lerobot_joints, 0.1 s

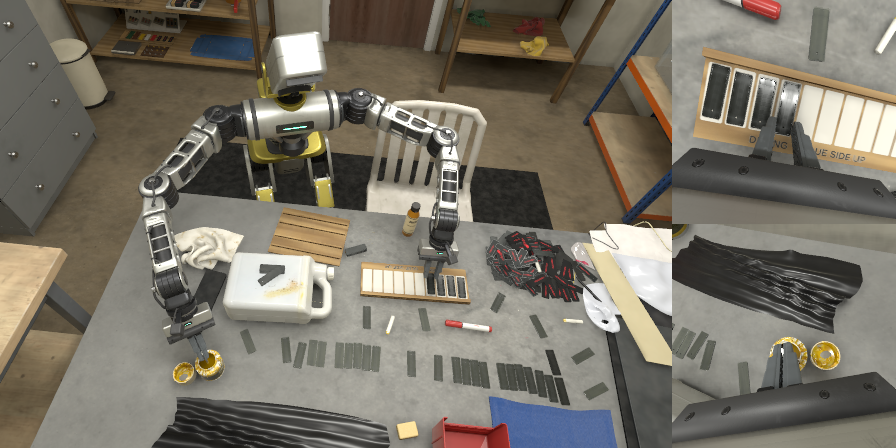R joints 87 42 -85 51 89 -55 -5, 690 -353 814, 57 13 -81, 23 -97 0, 1. L joints 80 54 -86 78 -96 67 6, 567 335 733, 28 -10 -95, -31 -95 1, 23. Torso joints 241. Base. Camera 1090 -158 1848, -56 18 -81, 25 97 4
{"right_j1.pos": 86.6, "right_j2.pos": 42.1, "right_j3.pos": -85.3, "right_j4.pos": 51.4, "right_j5.pos": 89.4, "right_j6.pos": -54.5, "right_j7.pos": -4.9, "right_grip.pos": 1, "left_j1.pos": 79.7, "left_j2.pos": 54.2, "left_j3.pos": -86.1, "left_j4.pos": 77.6, "left_j5.pos": -96.2, "left_j6.pos": 66.8, "left_j7.pos": 5.9, "left_grip.pos": 21, "t1.pos": 241.1, "forward.pos": 0.0, "left.pos": 0.0, "turn_left.pos": 0.0}

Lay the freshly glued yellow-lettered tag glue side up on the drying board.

{"right_j1.pos": 83.7, "right_j2.pos": 41.5, "right_j3.pos": -84.9, "right_j4.pos": 50.6, "right_j5.pos": 89.0, "right_j6.pos": -51.9, "right_j7.pos": -5.3, "right_grip.pos": 0, "left_j1.pos": 78.9, "left_j2.pos": 54.0, "left_j3.pos": -86.3, "left_j4.pos": 77.3, "left_j5.pos": -96.5, "left_j6.pos": 65.9, "left_j7.pos": 5.8, "left_grip.pos": 0, "t1.pos": 241.2, "forward.pos": -0.1, "left.pos": 0.0, "turn_left.pos": 0.0}
